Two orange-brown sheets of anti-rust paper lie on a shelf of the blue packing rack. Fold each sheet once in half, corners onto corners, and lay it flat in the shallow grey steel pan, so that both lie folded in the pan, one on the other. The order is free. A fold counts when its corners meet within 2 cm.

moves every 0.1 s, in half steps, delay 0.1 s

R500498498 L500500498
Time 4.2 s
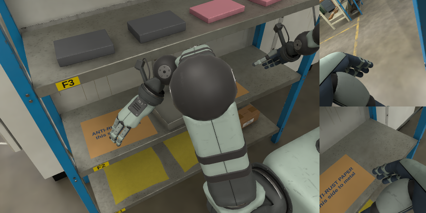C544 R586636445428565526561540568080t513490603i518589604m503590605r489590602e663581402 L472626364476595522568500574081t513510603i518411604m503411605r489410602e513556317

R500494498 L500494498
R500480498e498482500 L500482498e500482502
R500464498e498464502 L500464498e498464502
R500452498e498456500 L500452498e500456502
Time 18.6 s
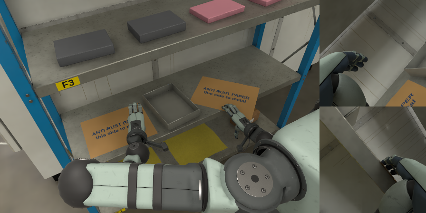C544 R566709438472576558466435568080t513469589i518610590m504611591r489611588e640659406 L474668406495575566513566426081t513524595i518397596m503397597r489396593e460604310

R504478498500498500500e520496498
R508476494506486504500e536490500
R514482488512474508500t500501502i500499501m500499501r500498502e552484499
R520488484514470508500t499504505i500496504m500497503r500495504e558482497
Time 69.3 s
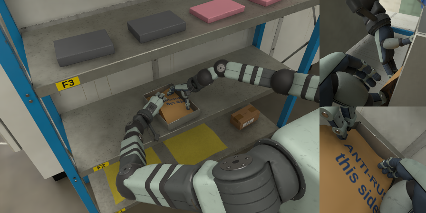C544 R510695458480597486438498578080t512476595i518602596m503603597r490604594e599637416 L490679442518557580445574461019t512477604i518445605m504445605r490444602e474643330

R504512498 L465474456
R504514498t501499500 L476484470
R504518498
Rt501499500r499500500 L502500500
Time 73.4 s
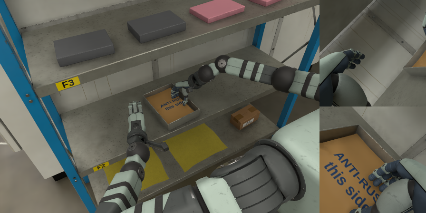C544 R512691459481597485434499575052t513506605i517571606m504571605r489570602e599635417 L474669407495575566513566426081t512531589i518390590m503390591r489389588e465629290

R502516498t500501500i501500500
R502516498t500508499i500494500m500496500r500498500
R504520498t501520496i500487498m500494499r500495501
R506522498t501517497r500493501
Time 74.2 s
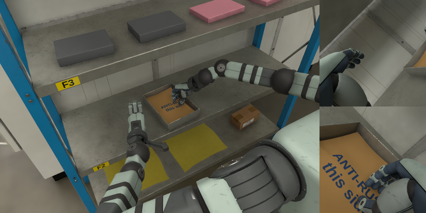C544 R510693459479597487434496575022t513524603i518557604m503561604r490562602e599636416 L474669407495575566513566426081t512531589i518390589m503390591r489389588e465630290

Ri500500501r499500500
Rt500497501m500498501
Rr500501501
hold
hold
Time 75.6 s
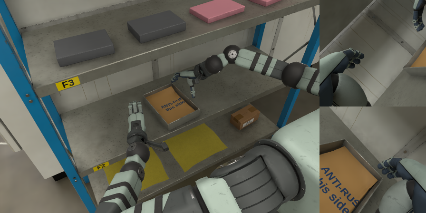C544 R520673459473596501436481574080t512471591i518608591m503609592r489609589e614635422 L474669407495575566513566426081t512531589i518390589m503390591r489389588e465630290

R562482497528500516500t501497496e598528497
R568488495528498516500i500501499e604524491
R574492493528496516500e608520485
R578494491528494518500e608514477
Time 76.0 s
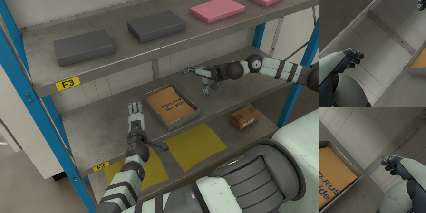C544 R534670459461590520438458567080t513469589i518610590m503611591r489611588e637640420 L474669407495575566513566426081t512531589i518390589m503390591r489389588e465630290

R580494489528492518500e606508469
R582496487528490518500e600502463
R584500485528490518500e595498459
R580500485526490516500e583494459
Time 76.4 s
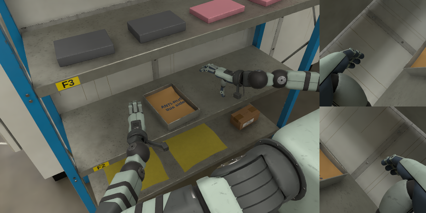C544 R550669457449580532440441554080t513469589i518610589m503611591r489611588e659641413 L474669407495575566513566426081t512531589i518390589m503390591r489389588e465629290

R550500491516492510500
R518500498
R502502500
hold
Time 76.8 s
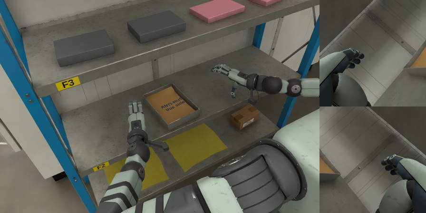C544 R556669456445575536441434547080t513469589i518610589m503611591r489611588e666640409 L474669407495575566513566426081t512531589i518390589m503390591r489389588e465629290

hold
hold
hold
hold
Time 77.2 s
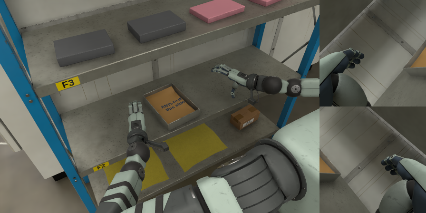C544 R556669456445575536441434547080t513469589i518610589m503611591r489611588e666640409 L474669407495575566513566426081t512531589i518390589m503390591r489389588e465629290

hold
hold
hold
hold
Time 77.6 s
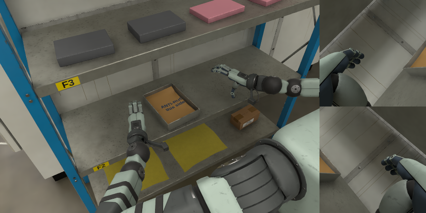C544 R556669456445575536441434548080t513469589i518610589m503611591r489611588e666640409 L474669407495575566513566426081t512531589i518390589m503390591r489389588e465629290

done
